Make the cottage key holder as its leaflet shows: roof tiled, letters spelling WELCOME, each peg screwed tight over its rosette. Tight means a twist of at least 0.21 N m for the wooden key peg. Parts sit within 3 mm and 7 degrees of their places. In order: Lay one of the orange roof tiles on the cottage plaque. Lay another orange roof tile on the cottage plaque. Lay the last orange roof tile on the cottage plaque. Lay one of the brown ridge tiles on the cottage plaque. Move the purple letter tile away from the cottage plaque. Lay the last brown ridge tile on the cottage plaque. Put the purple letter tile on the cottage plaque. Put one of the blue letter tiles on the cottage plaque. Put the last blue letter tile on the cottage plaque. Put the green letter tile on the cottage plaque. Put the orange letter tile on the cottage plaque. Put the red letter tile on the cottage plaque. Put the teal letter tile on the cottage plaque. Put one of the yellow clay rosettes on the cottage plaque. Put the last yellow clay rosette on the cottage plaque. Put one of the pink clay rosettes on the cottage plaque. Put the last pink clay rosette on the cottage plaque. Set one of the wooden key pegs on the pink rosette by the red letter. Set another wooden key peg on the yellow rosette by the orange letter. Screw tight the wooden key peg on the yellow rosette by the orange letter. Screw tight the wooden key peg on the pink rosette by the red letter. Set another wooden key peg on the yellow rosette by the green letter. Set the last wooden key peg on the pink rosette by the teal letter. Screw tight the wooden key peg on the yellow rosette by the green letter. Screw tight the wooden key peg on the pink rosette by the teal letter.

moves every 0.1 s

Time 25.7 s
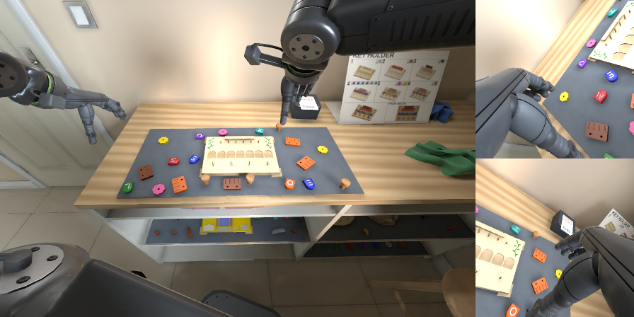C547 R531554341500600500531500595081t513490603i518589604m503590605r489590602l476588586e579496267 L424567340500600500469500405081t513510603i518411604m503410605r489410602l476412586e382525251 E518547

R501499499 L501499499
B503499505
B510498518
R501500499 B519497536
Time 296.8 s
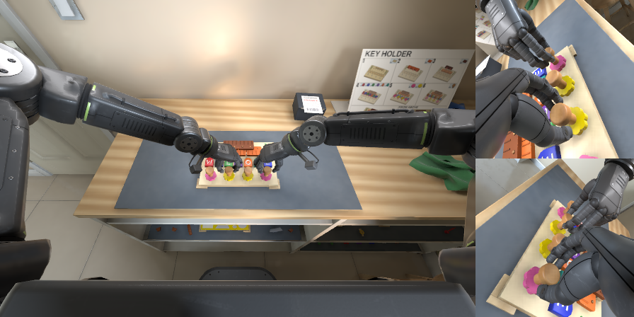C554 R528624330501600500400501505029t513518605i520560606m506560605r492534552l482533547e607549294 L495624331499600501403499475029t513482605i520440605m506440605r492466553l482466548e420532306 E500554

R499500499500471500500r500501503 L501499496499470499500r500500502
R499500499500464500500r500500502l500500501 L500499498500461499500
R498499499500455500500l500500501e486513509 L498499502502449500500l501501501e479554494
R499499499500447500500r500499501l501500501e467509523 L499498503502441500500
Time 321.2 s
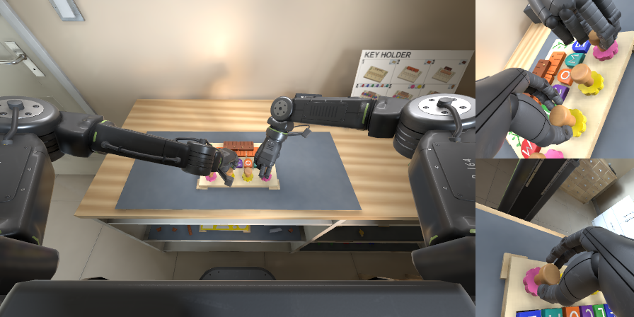C554 R528625330500600500449500414027t513519604i520559606m506559606r492534556l482533550e588554306 L496625330499600500448500415027t513480605i520441605m505440605r492466555l482467550e413554305 E500554

R500499499500515500500i500494500m500494500e509499496 L500499499500514499500i500504500m500505500
R500500499500534500500t500501500i500498500m500498499e521496490 L499500499499532500500t500499499i500504499m500502499
R500500499500548500500t501506499i499496499m499496498r500500499 L499501498499546500500t500494498m500504498l501500499
R500500499500554501500t502512497i499494498m499494497r500500497l501500498 L499500498499551500500t500489497i499505499m500506498r500500498l501499498
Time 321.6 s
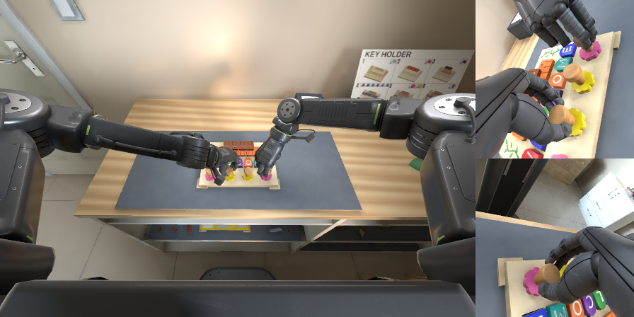C554 R528625330501600500427501432022t512521605i520556606m506557606r492533556l482533550e594552304 L496625330499600500426499432022t513478604i520444605m505443606r492466555l482468550e412548304 E500554

R500499499500551501500t502514496i499493497m499493497e531490480 L500499498499547499500t500486496i499507498m500508497e523450507
R500499499500541501500 L500498500500537499500m500509497r500500497l501500498e527459508
R500499499500532501500r500500498l501500498 L500498501501528499500t503488497l500500498
R500499499501529501500r500500498 L500499501502525499500r500500498
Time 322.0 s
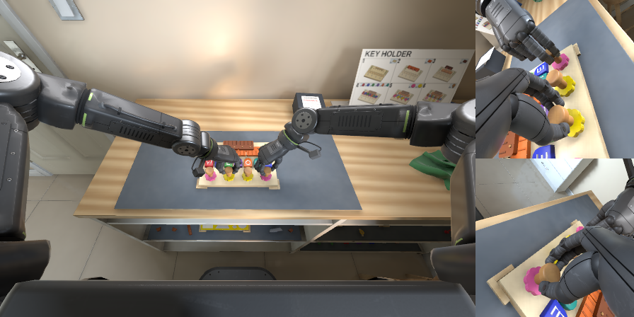C554 R528625330501600500403500475020t513523604i520556605m505556605r492533553l483533547e602549298 L496625330500600499404499473020t513477604i521445605m505443605r492466552l483467547e418535306 E500554

R499499499501530500500t501512497r500500498l500500498 L500499500501527499500r500500498l500500498
R500499499500534500500 L500499499500533499500t499488497i499505499m500506498r500500498
R500499499500537500500r500500498l500500498e504478495 L500499498499535499500t498487496m500506498r500500498l500499498
R500499499500534500500e501480497 L500499498500533499500t498486496r500500498
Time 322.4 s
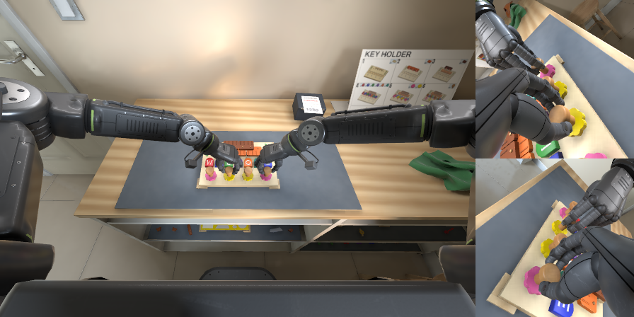C554 R528625331501600500400501506020t512523604i521556605m505556605r492533551l482533546e605543296 L496625331500600500400500500020t515477604i521445605m505444605r492466550l482467545e414548305 E500554

R500499499500530501500e500486498 L500499498500529499500r500499498l500499498
R499499498500527501500i498492498r500501498l500501499e505501496 L501499499500527500500m500507497
R499499498500529501500e513520491 L501499499500528500500
R499500498500536500500 L501499499500534500500
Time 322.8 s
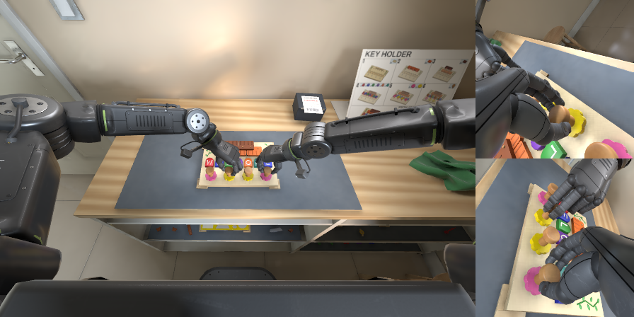C554 R528625330501600499410501543020t512523604i520555605m505556605r492534548l482534544e606542294 L496625331500600500407500537020t514477604i521445605m505444605r492466548l482466543e416554306 E500554

R500500499501544500500 L501499499500541500500r500499499l500499499e530510512
R501500500501553500500 L501499499500549500500e540506515
R501499501502555501500 L501499498500550500500e545498516
R501499500502542501500 L501499498500538500500
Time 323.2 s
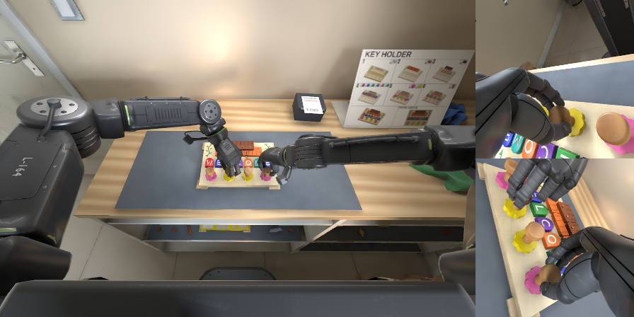C554 R528625330501600499443501582020t512523604i520555605m505556605r492534548l482534544e609554292 L496625331501600500436501577020t514477604i521445605m505444605r492465547l482465543e426556310 E500554

hold
hold
Rt502509498i499495499m501496499r500501499l500501499
Rt502510497i499494499
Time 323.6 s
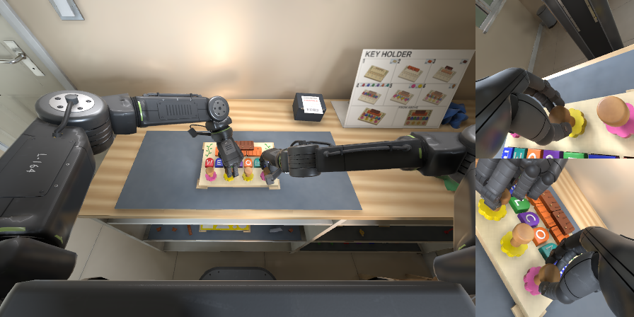C554 R528625330500600500462500592021t513522604i520556605m505556605r492535548l482534543e608557293 L496625330501600499451501587020t514478604i520445605m505444605r492465547l482465543e431556311 E500554

Rt502511497 L500499499500500500500
Rt501510498r499501499
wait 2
Rr500501500
L500499499500500500500
hold
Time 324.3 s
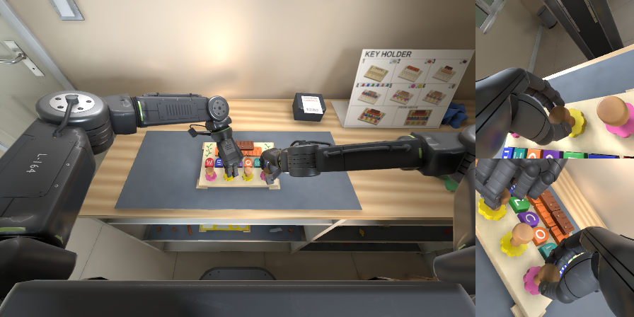C554 R528625330500600500461500592021t513522605i520556606m506556605r491536547l482535543e608557293 L496625331501600499451501587020t514478604i521445605m505444605r492465547l482465542e431556312 E500554

hold
hold
R500499499500496500500t501506498i499496499m500497499 L501499498502495501500t499491498i499503499m500504499r500499500
R500499499500488500500t500501500i500499500m500499500 L501499498502489502500t500498500i500501500m500501500r500499500
R500500499499471500500t500499500i500501500m500501500 L501499498502473502500t500501500i500499500m500499500r500501500
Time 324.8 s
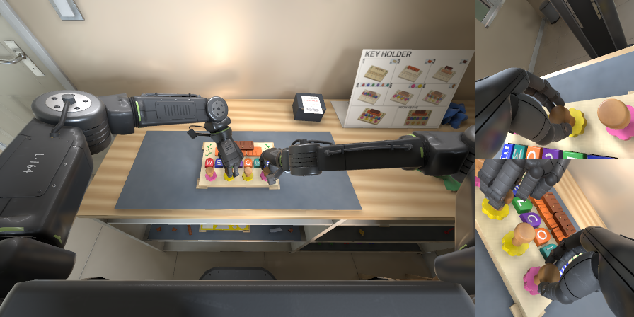C554 R528625330500600500455500589022t513521605i520556606m506556605r492536547l482535543e608556292 L496625330500600500445499584022t514479605i521445605m506444605r492464547l482465542e430555311 E500554

R501500498499455500500t500499500i500502500m500502500e506474497 L501499498501459501500t500501500i500498500m500499500r500501500e471493491
R501500498499449500500t500498500i500502500m500502500 L501499499501453500500t500501500i500498500m500498500
R500498499500451501500t500497500i500502500m500502500e494467505 L500499499500455499500t501501500i500497500m500497500
R500497500501458501500m500502500e494483505 L499499498500461498500
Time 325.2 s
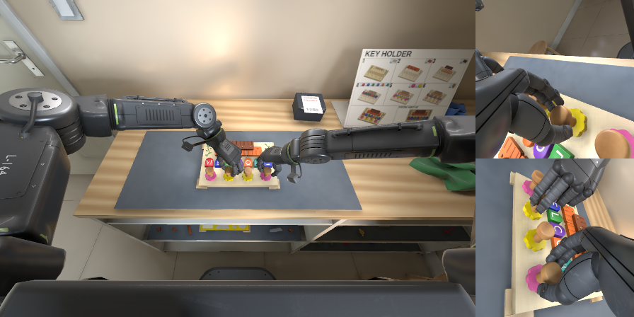C554 R528625330502600499415502553028t513519605i521560606m505561606r492536547l482535543e609547292 L496624331498600501412498548027t513481605i521442605m506441605r492465547l482465542e421552308 E500554

R500497501501464501500i500501499m500501499 L499499498500466498500t501501499
R500498501501465501500 L500499499500468499500i500498500r500500501l500500501
R499499500500463501500m500499500r500500501l500499502 L500499499500466499500t499500500r500500503l500501503e495475497
R499499499500459501500l501498502 L499500500501462500500r500501503l501502505e503463499
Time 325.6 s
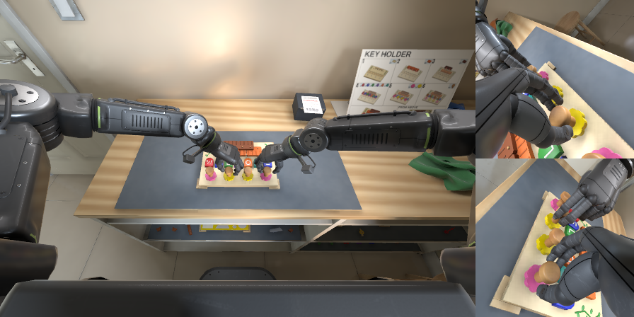C554 R528625331502600500401502516030t513518605i521561605m505561605r492536548l482534544e607547293 L496625331499600500401499511029t514482604i521440605m506440605r492465549l481465544e415548306 E500554

R498498499500456501500r500500501l501498502 L500500500501460500500i499500500r500501505l500501503e516450502
R499499498500461501500r500498503l501499502 L500499499501465500500l501502503e526447503
R499499498499469501500r500499503l500500504 L500498497500473499500r500500504l501501502
R499499498499474501500i499499500r500499505 L501498495499478499500r500500502l501501502
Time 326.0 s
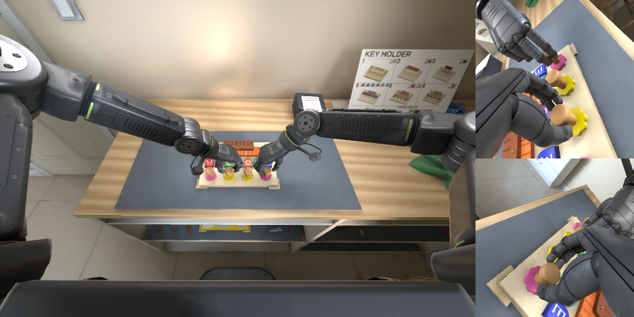C554 R528625330500600500403500474029t513518605i521561605m505560605r492535551l482533547e604553296 L496625331499600501403499474029t513481605i520440605m506440605r492466554l483468548e422531307 E500554

R499499499500469500500r500499504 L501499495499472499500r500500502
R499499499500459500500r500499504l500500501e472508519 L500500498500462499500l500500501
R498500499500446500500r500500502l500500501e462504524 L497499502502449499500
R499499499500442500500r500500501l500500501e455496527 L497497504503445499500
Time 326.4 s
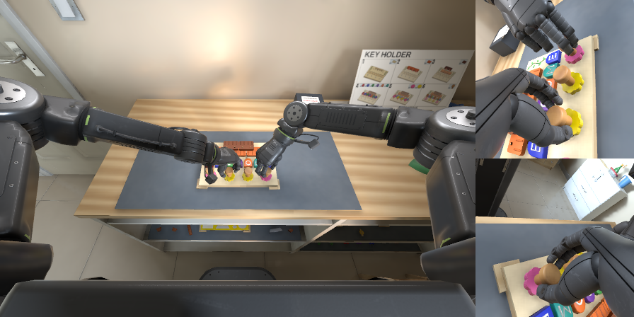C554 R528625330500600500426500433029t513518605i520560605m505560605r492534555l482533549e597556301 L496625330498600499423498437029t513481605i520440605m506439605r492466555l482468549e413545305 E500554

R500499499500456500500 L499497503503458499500
L500497501502476499500
hold
hold
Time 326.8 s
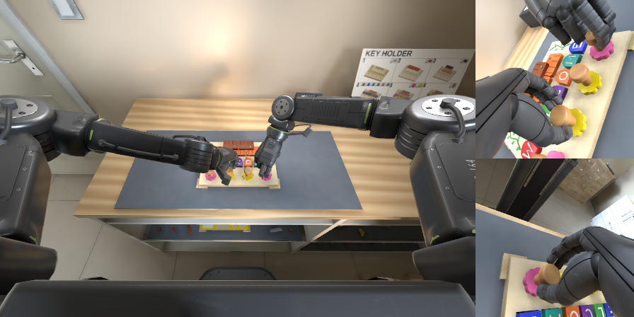C554 R528624330500600500449500414029t513518605i520560605m505560605r492534555l482533549e589554306 L496624331500600500444500417029t513481605i520440605m506440605r492466555l482468550e412553304 E500554

hold
Rt500501500i500501500m500499500e496496502 Lt500499500
R500500500500503500500t500505500i500496500m500495500 L500500499500503500500t500495500i500505500m500505500
R500500499500508500500m500495500e501493500 L500500499500508500500t500495500
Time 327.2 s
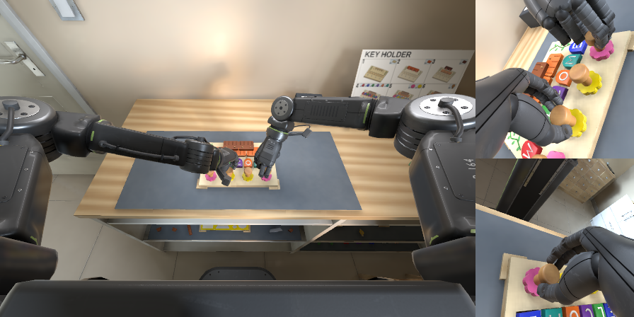C554 R528625330500600500448500415024t513521605i520558605m505558606r492534555l482533549e588554306 L496625331500600500443500418024t513479605i520442605m506442605r492466555l482468550e412553304 E500554

R500500499501526499500t499505500m500494500 L500501498499524500500t500495500i500505500m500505500
R500500499501543499500t499500500m500500499 L500501498499540500500t500499500i500501500m500501500
R500499499501552500500t501505499m500497499e535492481 L499500498499548500500t500494498i500503499m500503499r500500499
R500499499500551501500t502511497i500497499m500494497r500500498l501500499 L499499498500546499500t500489496i499506498m500506497r500500497l500500498e517455506
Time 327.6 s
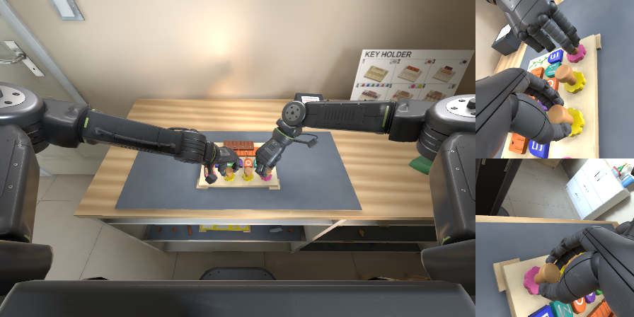C554 R528625330502600500416502445023t512522605i520557605m506557606r492534555l482533549e595551302 L496625330499600499415499448022t513477604i520443605m505442606r492466555l482468549e412546304 E500554

R500498499500542501500t503515496i499494499m499492498l501500498 L499498500500537499500t500487496i499507498m500509496e521462507
R500498498500534501500t503513496m499492497r500500497 L499498501501529499500l501500498e514481505
R500499498501531501500t503513496i499493498l501500498 L500498501501527499500t501489497r499500498l501499498
R499499498501532501500r500500498l500500498 L500498500501529499500r499500498
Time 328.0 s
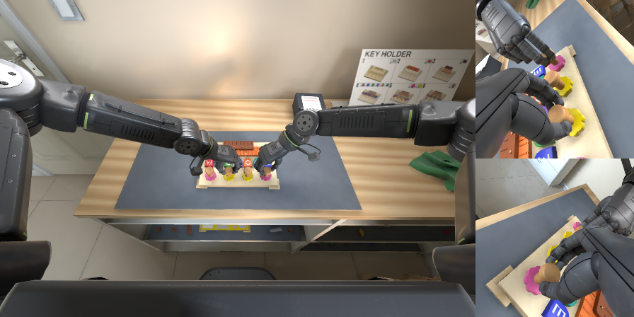C554 R528625331501600500402501478021t512523604i520557605m505556605r492534552l483533547e602547298 L495625330499600500403499477021t515477604i520444605m506443605r492466552l483467547e416538305 E500554

R500499499500536500500r500500498e509483492 L500498499500534499500t498488497m499508498r500500498l500500498
R500499499500539500500r500500498l500500498e505479494 L500498499499537499500
R500499499500537500500e502479496 L500498499499535499500t496488497m500507498r500500498l500500498
R500499498500532501500r500500498l500501498e503487496 L501498499499530499500
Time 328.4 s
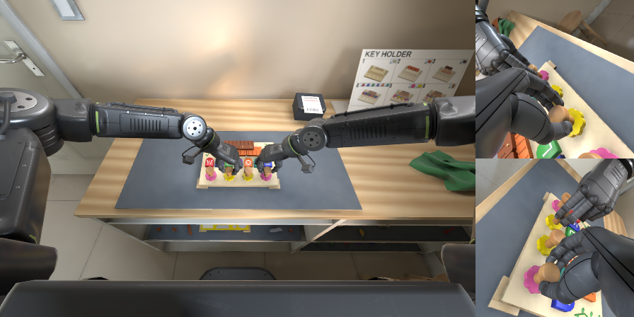C554 R528625331502600500403502524020t513523604i520557605m505556605r492534550l482533545e604541296 L496625331500600500402500519020t515477604i520445605m505443605r492466550l482467545e414550305 E500554

R499499497500529501500e508503494 L501498499500527500500
R499499497500530501500e513522491 L501499499500528500500r500499498l500499499
R499499497500536500500r500501499l500501499 L501499499500533500500
R500499498501543500500 L501499499500540500500
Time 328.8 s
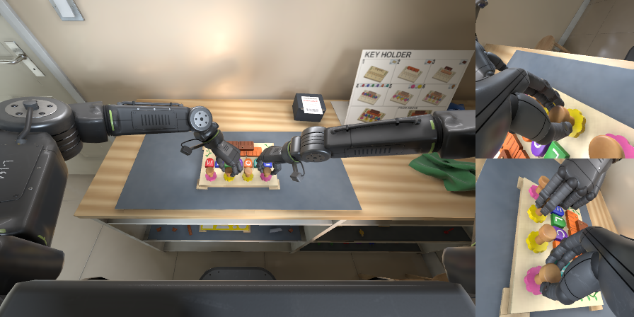C554 R528626330501600499417502556020t511523604i520556605m505556605r492534548l482534543e608545293 L496626330500600500413500550021t515478605i520445605m506444605r492466548l482466543e418555307 E500554

R500499499501552500500 L501499499500547500500e537507514
R500499500502556501500 L501499499500550500500e543500515
R500498500502544501500t506513497r499501499 L501498499500539500500
Lt496487496i499504499r500499499l500499499
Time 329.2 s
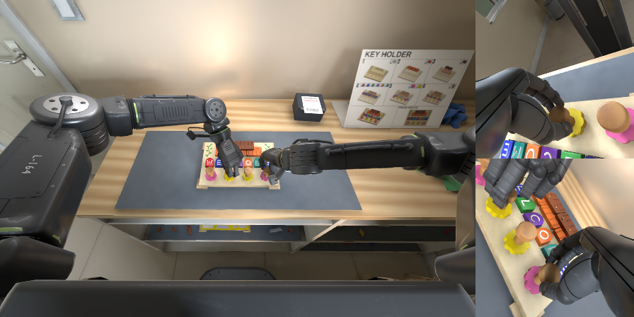C554 R528625330500600500458501591020t513522604i520556605m505555605r492535548l482535543e608556292 L496625331501600500447500585021t515478605i520445605m506444605r492465548l482466543e429556311 E500554

L501499498500509501500
hold
hold
hold
R500499499500495500500t502507498i499497499m500497499 L501499499500496501500t497493499i500502500m500503499
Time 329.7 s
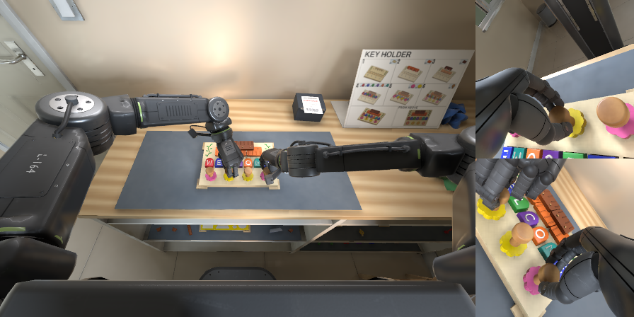C554 R528625330500600500462500593020t513522604i520556605m505555605r491535547l482535543e608558293 L496625330500600500450500587021t515478605i520445605m506444605r492465547l482465542e431556311 E500554

R500499499500488500500t500499500i500499500m500499500 L501500499500489500500t500499500i500499500m500500501
R500499498500471500500i500501500m500501500 L501500499500473500500t500501500m500499500e480497494
R500500497499455499500t500499500i500502500m500502500 L500500499500459500500t500501500i500498500m500498500
R499500497499448500500t500498500i500502500m500502500 L499500499500453500500t499501500i500498500m500497500
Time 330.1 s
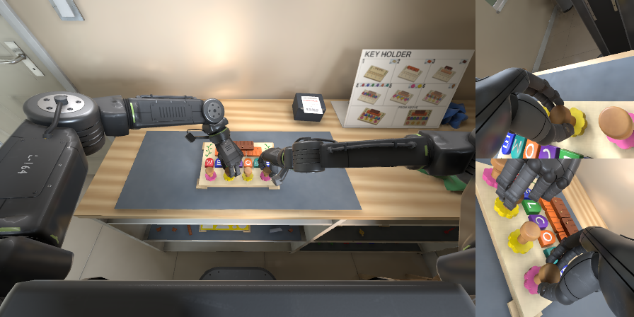C554 R528625330501600500440501580024t513521604i520558605m504557605r491535547l482535543e609554291 L496625331500600500431500573025t515481605i520444605m506443606r492465547l482465542e426555310 E500554

R500499499500451500500i500502500m500501500 L499499499500455500500t500502500i500498500m500497500e470489489
R500497500500458501500m500500499e491475508 L499499499500462500500i500498500
R500497501501465501500i500499500e494491505 L499499498500467500500t500501500r500500501l500500501
R500498501500466501500 L500499498500468499500t499500500i500499500r500502503l500501503
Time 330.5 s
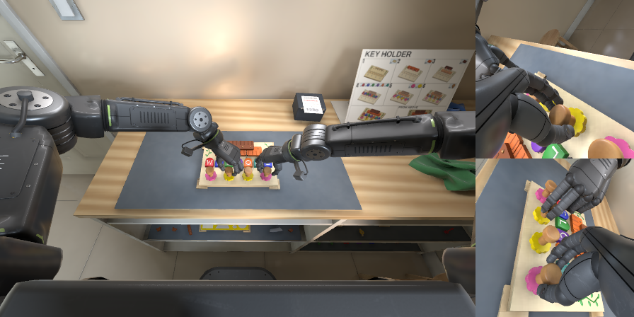C554 R528625330501600500408501540028t513519604i520559605m504559605r491535547l482535543e608546293 L496626331499600500406499534029t515482605i520441605m506440606r492465547l482465543e418551307 E500554

R500500500500464501500t500499500i500499500r500500501l500500501 L500499499500466499500t498500500i500499500r500501505l501503504
R500499499500459501500i500501500m501501500 L499499499501463500500r500501503l500501503e497471497
R499498498500456501500r500500501 L499499500501460500500r500500502e508460500
R499498498500458501500r500500502l500500501 L499499499501463500500r500500502l500500501e517458502
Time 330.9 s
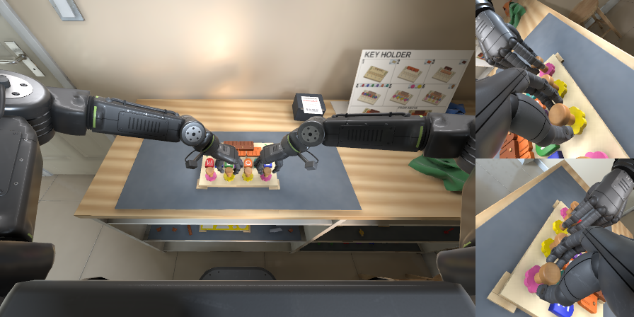C554 R528625331501600500400501505028t513518604i520559605m505559605r491535548l481535544e607552294 L496626331499600501400499500029t513482605i520440605m506440606r492466551l482467546e416542306 E500554

R499498498500462501500m500500501r500500503 L501498496499467499500l500500501e507478500
R499499499500461500500m500500501r500500503l501498503 L501498495499466499500r500500502l500500501
R499499499500455500500r500500503l501499503e470509521 L501499497500460499500l500500501
R498500499499445500500e461505525 L500499500501449499500r500500502l501500503
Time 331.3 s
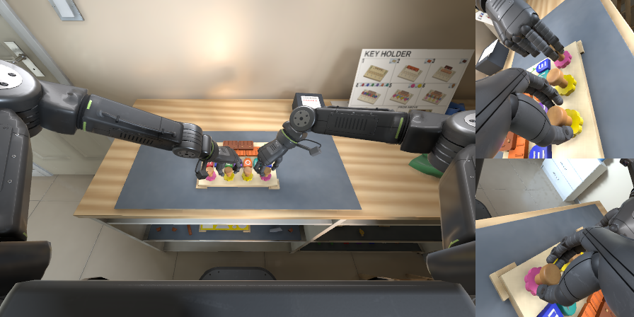C554 R528625330500600500411501454029t513518604i520559605m505560605r491535552l482533547e600556299 L496625330498600499410498457030t513482605i520440605m506440606r492466554l482467548e414541305 E500554

R498499499499441500500i500501500r500500502l500500501e452495529 L499497503502444499500
R499499499500455500500l500500501 L499497503503456499500l500500501
R500498500500474500500r500500501l500500501 Lm499501499
R501499499500490499500l500500501 L500499500502490499500
